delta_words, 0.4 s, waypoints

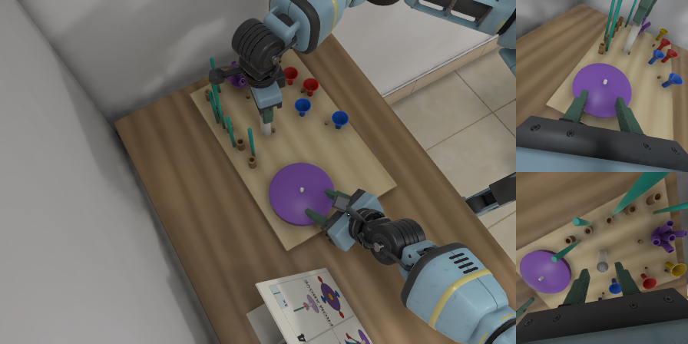R -36 847 507, 0 100 0, -32 0 95, 46. L 80 898 303, -54 65 55, 71 0 70, 50. Base. Camera 973, -5 92 39, 100 6 0

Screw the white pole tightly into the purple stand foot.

R down 40 away 1 tipaway 0 L right 0 B500500500
